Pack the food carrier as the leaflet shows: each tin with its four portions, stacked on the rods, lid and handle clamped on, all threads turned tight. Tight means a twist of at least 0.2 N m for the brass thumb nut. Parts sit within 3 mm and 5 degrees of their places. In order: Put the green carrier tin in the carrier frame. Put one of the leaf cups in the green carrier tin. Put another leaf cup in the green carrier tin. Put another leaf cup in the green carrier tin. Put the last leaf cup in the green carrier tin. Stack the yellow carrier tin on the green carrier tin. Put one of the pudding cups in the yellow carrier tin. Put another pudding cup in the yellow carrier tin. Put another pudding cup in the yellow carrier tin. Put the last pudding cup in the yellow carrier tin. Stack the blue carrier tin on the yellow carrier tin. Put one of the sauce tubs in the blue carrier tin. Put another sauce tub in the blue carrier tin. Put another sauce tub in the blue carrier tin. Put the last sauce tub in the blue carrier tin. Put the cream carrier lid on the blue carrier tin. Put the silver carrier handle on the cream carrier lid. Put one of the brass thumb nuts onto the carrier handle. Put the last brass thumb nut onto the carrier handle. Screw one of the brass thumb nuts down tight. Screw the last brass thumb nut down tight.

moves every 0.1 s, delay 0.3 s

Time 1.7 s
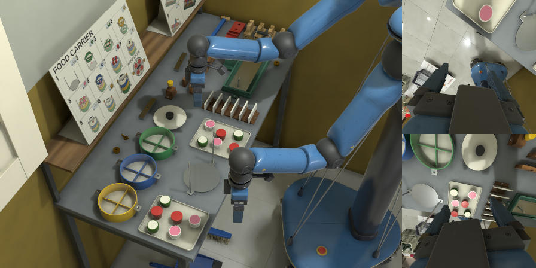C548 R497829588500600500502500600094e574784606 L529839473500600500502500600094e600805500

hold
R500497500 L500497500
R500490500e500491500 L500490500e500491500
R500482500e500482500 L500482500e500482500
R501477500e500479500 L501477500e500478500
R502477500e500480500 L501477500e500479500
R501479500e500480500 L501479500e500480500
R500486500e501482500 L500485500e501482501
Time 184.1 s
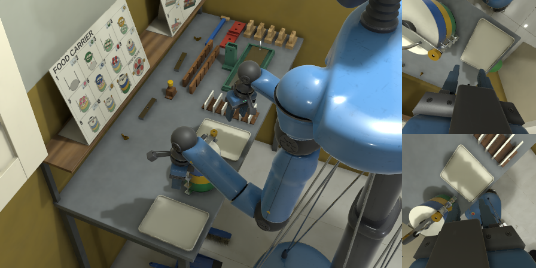C548 R531830563485598511586507550046e610800529 L481830491487598513491511401044e551800440

R504501503501497501500 L498501496
hold
hold
hold
hold
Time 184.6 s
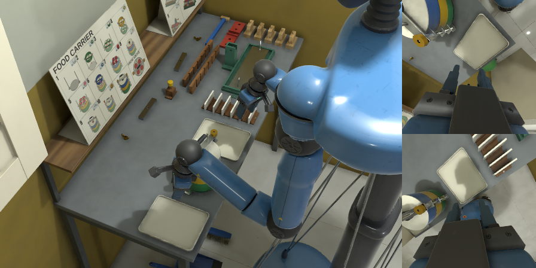C548 R539830567479597513575508565046e618800525 L480830483480597515507517402044e557800436

hold
hold
L500499500500499500500
hold
hold
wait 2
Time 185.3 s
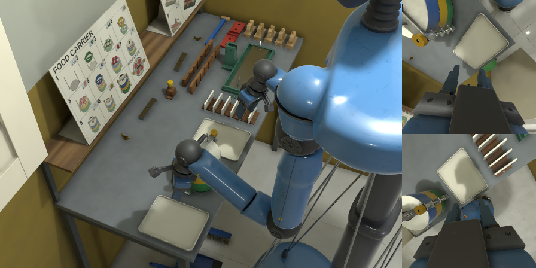C548 R539830567479597513576508565046e618800525 L480830483480597515507517402044e557800436

hold
hold
hold
hold
hold
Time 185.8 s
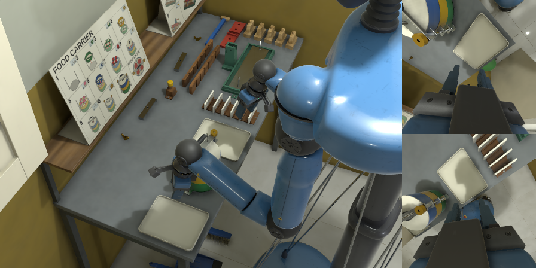C548 R539830567479597513576508565046e618800525 L480830483480597515508517402044e557800436

hold
hold
hold
hold
hold
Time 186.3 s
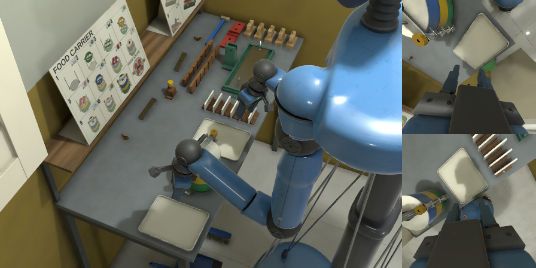C548 R539830567479597513576508565046e618800525 L480830483480597515508517402044e557800436

done
